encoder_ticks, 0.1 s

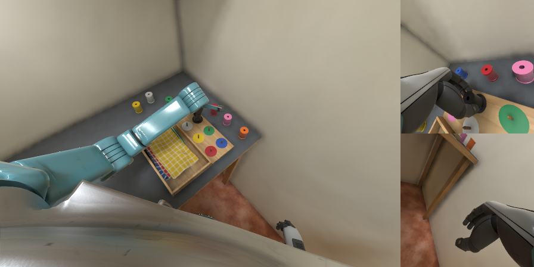R joints 33 55 -121 110 -42 -72 128, 201 -268 663, 10 0 -100, 100 0 10, 34, tips 15 22 125, 21 71 125, 4 71 126. L joints 35 14 -39 94 -2 -87 57, 542 148 836, 0 0 -100, -94 -34 0, 29, tips 15 -23 124, 21 -67 125, 4 -67 126. Torso joints 325. Base. Camera 128 19 1366, 51 15 -85, 27 -96 0
2427,2670,669,3300,1571,1226,3509,34,15,22,125,21,71,125,4,71,126,2449,2208,1601,3113,2022,1055,2696,29,15,-23,124,21,-67,125,4,-67,126,325,0,0,2048

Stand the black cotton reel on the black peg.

2427,2670,669,3300,1571,1226,3509,34,16,22,125,21,71,125,4,71,125,2449,2208,1602,3113,2022,1054,2695,31,16,-22,124,21,-69,125,4,-69,126,325,0,0,2048
